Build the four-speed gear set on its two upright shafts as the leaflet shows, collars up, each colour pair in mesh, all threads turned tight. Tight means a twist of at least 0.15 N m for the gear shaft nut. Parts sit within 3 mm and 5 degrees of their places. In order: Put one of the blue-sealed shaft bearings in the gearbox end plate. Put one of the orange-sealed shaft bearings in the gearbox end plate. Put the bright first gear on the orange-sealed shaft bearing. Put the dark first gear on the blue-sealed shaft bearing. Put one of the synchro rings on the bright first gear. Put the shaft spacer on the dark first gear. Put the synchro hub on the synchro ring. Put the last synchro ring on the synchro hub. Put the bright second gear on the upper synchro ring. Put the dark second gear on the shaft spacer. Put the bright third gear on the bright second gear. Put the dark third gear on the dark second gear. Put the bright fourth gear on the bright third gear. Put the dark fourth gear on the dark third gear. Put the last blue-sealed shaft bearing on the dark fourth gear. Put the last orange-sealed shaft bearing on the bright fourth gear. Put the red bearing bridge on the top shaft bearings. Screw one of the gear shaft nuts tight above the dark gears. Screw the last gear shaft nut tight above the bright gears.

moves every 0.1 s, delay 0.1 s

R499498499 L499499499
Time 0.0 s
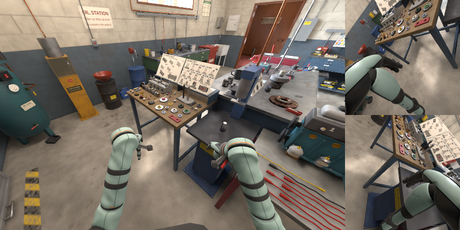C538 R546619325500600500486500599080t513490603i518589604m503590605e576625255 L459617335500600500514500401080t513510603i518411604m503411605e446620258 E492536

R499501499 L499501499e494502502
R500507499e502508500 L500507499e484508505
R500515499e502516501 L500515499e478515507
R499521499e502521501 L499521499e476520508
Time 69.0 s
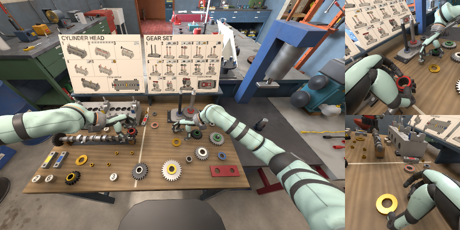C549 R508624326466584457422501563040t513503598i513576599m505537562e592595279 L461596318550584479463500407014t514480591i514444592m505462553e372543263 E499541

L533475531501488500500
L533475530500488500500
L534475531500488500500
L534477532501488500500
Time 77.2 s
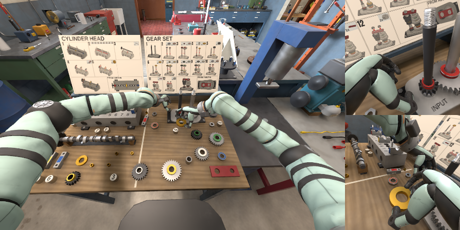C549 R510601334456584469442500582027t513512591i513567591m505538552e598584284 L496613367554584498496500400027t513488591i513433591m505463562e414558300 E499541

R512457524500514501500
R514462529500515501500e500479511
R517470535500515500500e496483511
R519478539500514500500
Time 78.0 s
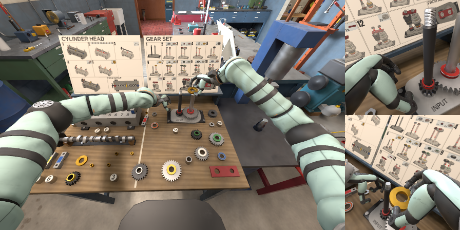C549 R523581363446583487477500597027t513512591i513567591m505538552e596570292 L496613367554584498496500400027t513488591i513433591m505463562e414558300 E499541

R504500509
R501499501
R500499499500500500500
hold
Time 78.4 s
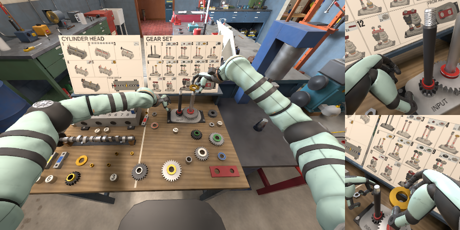C549 R524581366446584489480500598027t513512591i513567591m505538552e596569292 L496613367554584498496500400027t513488591i513433591m505463562e414558300 E499541

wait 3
R499498498
R498498498
hold
hold
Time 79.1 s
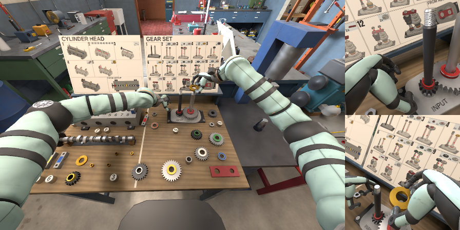C549 R524581366446584489480500598027t513512591i513567591m505538552e595570292 L496613367554584498496500400027t513488591i513433591m505463562e414558300 E499541

hold
Lt500500501i500499502
Lt501503506i499494508
Lt503511512i499486512
Lt500518512i500483510
Lt499518506i501488505
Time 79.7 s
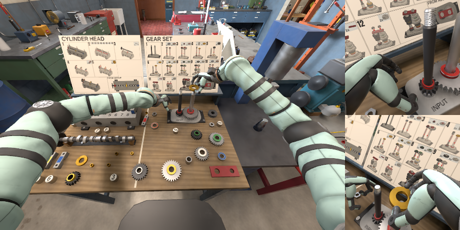C549 R524582366446584489480500598027t513512591i513567591m505538552e595570292 L496613367554584498496500400045t515499603i512419604m505463562e414558300 E499541

Li501494501
Lt499505499i501497499
hold
hold
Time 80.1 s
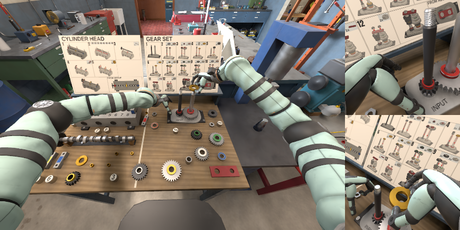C549 R524582366446584489480500598027t513512591i513567591m505538552e595570292 L496613367554584498496500400059t513510603i513414605m505463562e414558300 E499541

hold
hold
R501504499 L502499485501505500500t500495501i500505500
R502509499 L505500470501510500500t500489501i500511500
R501510498 L506500459500514501500t500488501i500510500
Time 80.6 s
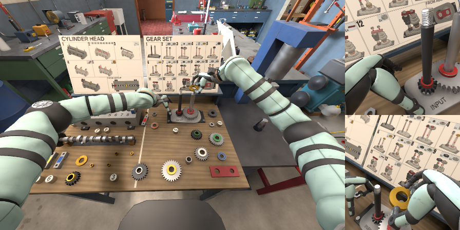C549 R524583366446584489480500598027t513512591i513567591m505538552e595571292 L497613362554584496491501400054t513508604i513419606m505463562e411558298 E499541

R500510498 L507501452500517501500t500488500
R500511499 L509502449500518501500t500489500i500507499
R500510499t502507499 L510501448500518501500t500488500i500509500e492494497
R500510499 L511501448500519501500t500496500i500504500
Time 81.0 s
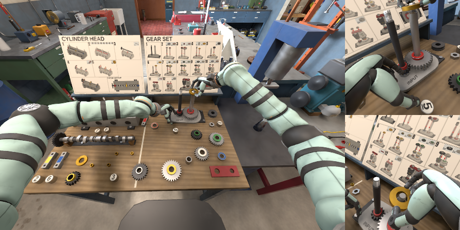C549 R525589366446584489480500598027t513512591i513567591m505538552e596574291 L500614342550585484468501405034t513493605i513430605m505463562e405557296 E499541

R500512499 L512502449500519501500t500501500
R499519499 L513503449500519501500t500497500i500502500
R499525499 L514503449500519501500t500499500i500503500
R499531499 L515503452500518501500t500493499i500508499m500500499
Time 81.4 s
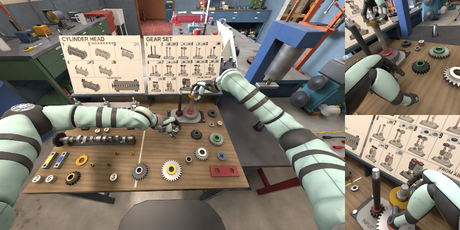C549 R525597367446584489480500598028t514512591i513567591m505538552e595578289 L505616320542586472443501418028t513489605i513433606m505463562e405557296 E499541

R499534499 L515503457499516501500t500498500i500501500m500501500
R499535499 L515503468499513500500t500495500i500504500
R499535499 L513503479500509500500t499500500i499497500m500500501
R499529499 L508500489500505500500
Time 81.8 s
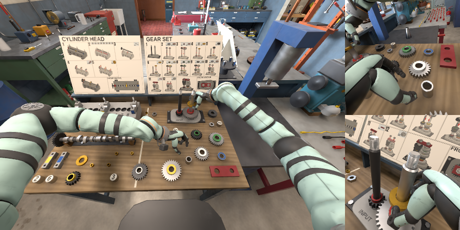C549 R525612367446583489480500598028t514512591i513567591m505538552e592586286 L512618304534587464427501432021t513485604i513438605m505464562e409558298 E499541

R499522499
R499512499 L499499498t500501500i500499500
hold
Rt499508499
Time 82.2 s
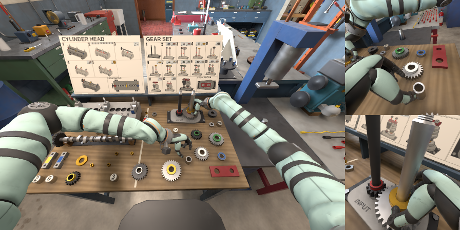C549 R525621367446584489480500598028t514512591i513566591m505538552e591589285 L513618302533587463425501434023t512486604i512435605m505463563e410558298 E499541

hold
Rt500506499i501494499 L500500499
R500497499t501502500i500498500 L502505496
Rt501499500i500501500 L504510494
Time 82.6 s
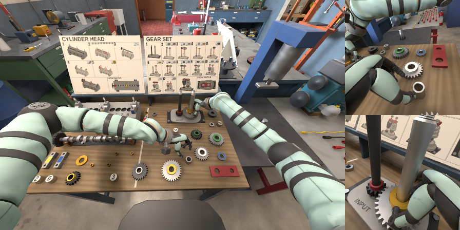C549 R525621367446584489480500598028t513512591i513567592m505538552e591589285 L513619302533587463425501434024t513486604i513435605m505463563e411559298 E499541

R501496499t500499500i500501500 L504511493e506510501
R501495499t499498500i500502500 L504510493e506509501
R501496500t500497501 L504509494e505510499
R502494500t501494504i500505504m500500502 L503507495e504509499
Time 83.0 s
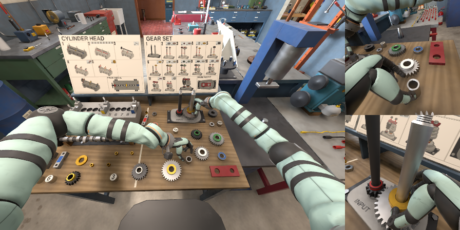C549 R525620366446584489480500598031t513510591i513569592m505538552e591588285 L515623299533587462425500434024t513486604i513435605m505463563e413564298 E499541

R507487500t500496504i500505505m500499505 L502507495e503508499
R512480501t500497503m500498506 L502506496e503508499
R512477501t499499501m500499506 L502503497
R511481501m500500505 L500500498500500501500
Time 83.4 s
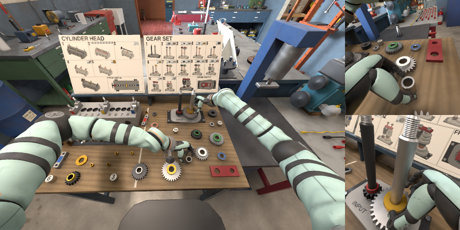C549 R529614367446584489480500598038t513505595i513574597m505536558e595585285 L516627298533587462425500434024t513486604i513435605m505463563e414567297 E499541

R506488500
hold
Rm500500501 L500499499
hold
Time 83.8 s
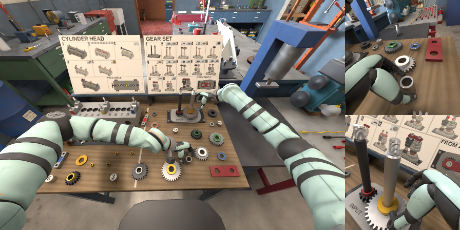C549 R531610368446584489480500598038t513505595i513574597m505536562e596583286 L517627298532587462425500434024t513486604i513435605m505463563e414567298 E499541

Lt500497500i500503500
Lt500492500i500508500
Lt500488500i500512500
Lt500494500i500507500
Lt501496499i501504499m500500499
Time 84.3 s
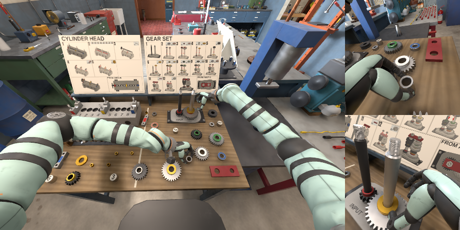C549 R531610368446584489480500598038t513505595i513574597m505536562e596583286 L517627298532587462425500434013t512479605i512443606m505463563e414567298 E499541

Lt501489496i502511496m500500497
Lt502482494i503518494
Lm500500497
Lt501481494i502518494m500500497
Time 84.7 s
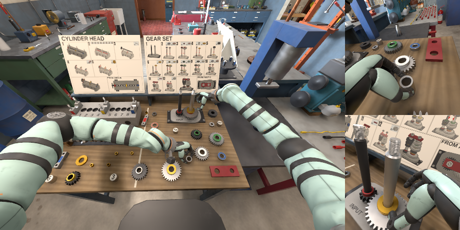C549 R531610368446584489480500598038t513505595i513574597m505536562e596583286 L516627298532587462425500434011t513477604i514444605m505463560e414567298 E499541

hold
Lt502481494m500500497
hold
hold
Lm500500498
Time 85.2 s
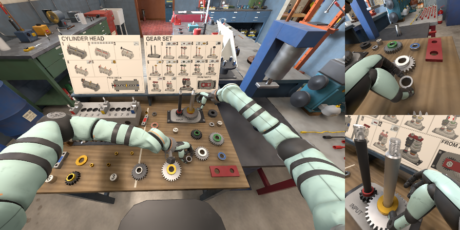C549 R531610368446584489480500598038t513505595i513574597m505536562e596583286 L517627298532587462425500434011t513477604i512444605m505463555e414567298 E499541

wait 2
Rt500500501i500501501 Li503518494m500499498
Rt500497504i499504504
Rt500492507i499509507
Rt500488507i500510507
Rt501489504
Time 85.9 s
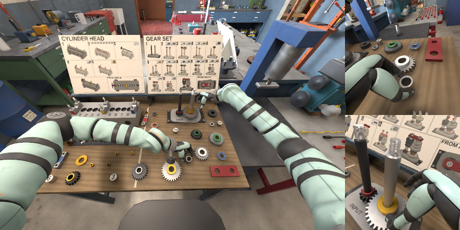C549 R531610368446584489480500598051t513497603i512584604m505536562e596583286 L517627298532587462425500434011t513477604i512444605m505462553e414567298 E499541

Rt500494501i501505500
Rt500497499
hold
hold
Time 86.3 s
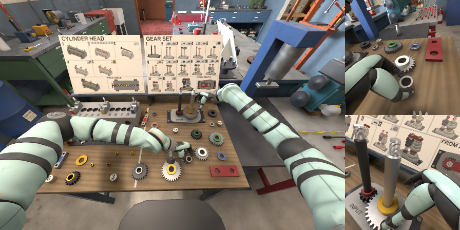C549 R531610368446584489480500598060t513490603i513589604m505536562e596583286 L517627298532587462425500434011t513477604i512444605m505462553e414567298 E499541

Rt500499500
hold
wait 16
R511501493500502500500t500507502i500493502 L499489499
R524505486500504499500 L499479501
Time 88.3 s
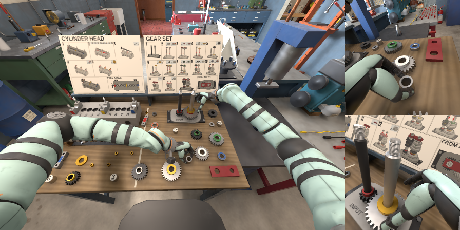C549 R532610367446584489481500598061t513489603i513589604m505536562e597584284 L516627298532587462425500434011t513477604i512444605m505462553e414566298 E499541

R536508484501505498500t500510502i500490502m500500499 L499475506500498500500
R543509487501505498500t500505500i500496500m500500501 L498473513500495500500
R545510497500506498500t500503501i500497501m500501500 L496469523500492500500
R545511507500506498500t500498499i500501499m500500501 L495467530500490499500
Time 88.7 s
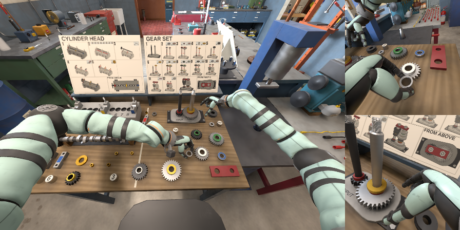C549 R548614362448585494488499599046t513499605i513579606m505536562e607584275 L516616303534587464428500430011t513477604i512444605m505462553e412557299 E499541

R539510514500506498500t499500500i500499500 L494466534500489499500
R532507517500505498500t500506500i500494500m500500499 L494465535500488500500
R523504515500504499500t500500499i500501500m500500499 L494464535500488500500
R516502511500503499500t500500499i500499500 L494465535500488500500
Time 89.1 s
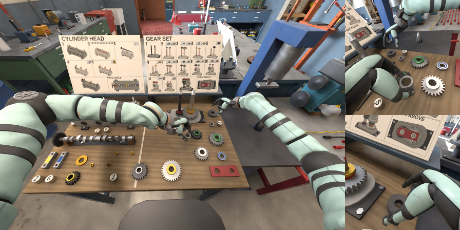C549 R565619369449586498496500600043t513501605i513576606m505537562e607583275 L514601319541586471442500419011t513477604i512444605m505462553e411546300 E499541

R508500506i500503499m500500501 L494465535501488500500
L494464535501489500500
L494465536500489500500
Ri500501500 L494467537500488500500
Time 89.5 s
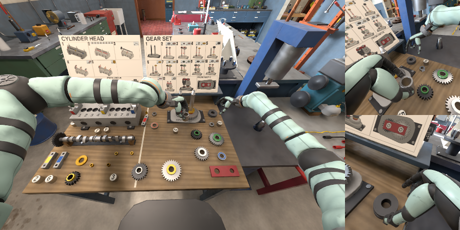C549 R568620371449586499498500600046t513499604i513579605m505537563e606583276 L512586335545587478457500410011t513477604i512444605m505462553e412536300 E499541

L494471539501487500500
L493476541501487500500
L494484540501489500500e514494503
L494490537501490500500e516497504
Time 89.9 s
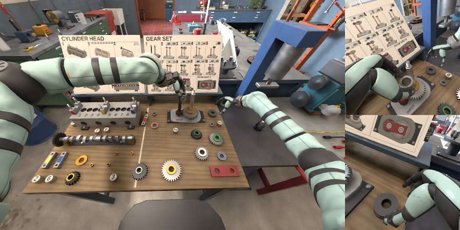C549 R568620371450586499498500600046t513499604i513580605m505537563e606583276 L509575354548587487474500403011t513477604i512444605m505462553e418531301 E499541

L495494529501492500500
L496497520501494500500
L497499511
hold
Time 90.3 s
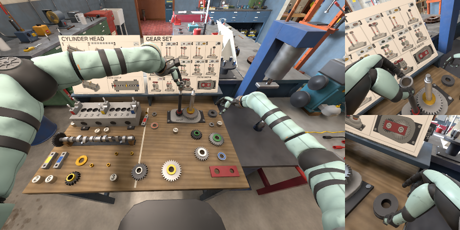C549 R568620371450586499498500600046t513499604i513580605m505537563e606583276 L508573366549587492484500401011t513477604i512444605m505462553e422531302 E499541

hold
Lt500481494
R499499499 L499499498
R496504499 L499504498
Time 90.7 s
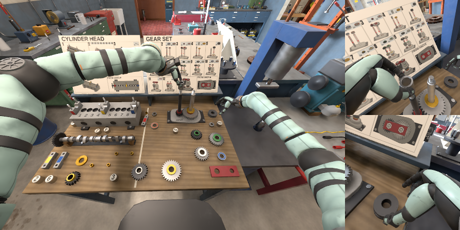C549 R568620371450586499498500600046t513499604i513580605m505537563e606583276 L508573366549587492484500401011t512477604i512444605m505462553e422531302 E499541

R492510499500500499500 L500509499
R491512499 L500510499
R492510499 L499510499
R493508499 L499510498
